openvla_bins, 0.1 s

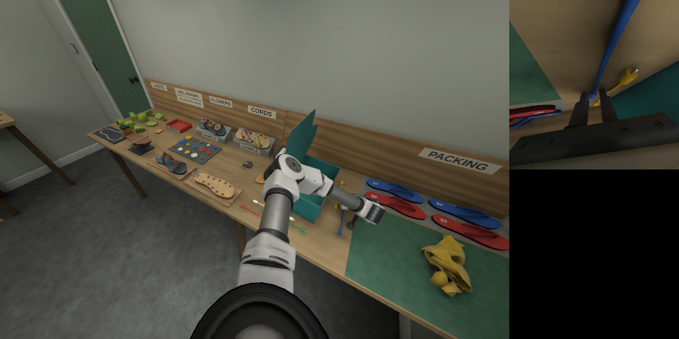R 429 146 803, 13 0 99, -98 -12 13, 20. Base. Camera 664, 0 -74 -67

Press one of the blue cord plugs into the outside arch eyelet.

128 128 128 128 128 128 0 128 128 128
